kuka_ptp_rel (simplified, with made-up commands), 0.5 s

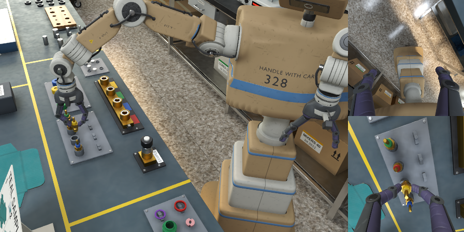R joints -29 123 -44 70 -13 47 -3, 214 -735 77, 1 0 -100, -28 96 0, 16, tips 0 -16 146, 0 17 146. L joints 121 -2 -89 106 -81 29 -70, 282 31 192, 0 0 -100, 0 -100 0, 126, tips 0 75 146, 0 -74 147. Torso joints 502. Base. Camera 1032 -276 828, -77 -10 -63, -16 99 4

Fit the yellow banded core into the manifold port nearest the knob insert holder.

R: PTP_REL {A1 13.81, A2 4.25, A3 -33.08, A4 10.58, A5 22.41, A6 -2.90, A7 -47.62}
R: GRIP(1.3)
L: PTP_REL {A1 -0.02, A2 -0.03, A3 -0.11, A4 -0.20, A5 0.01, A6 0.02, A7 -0.20}
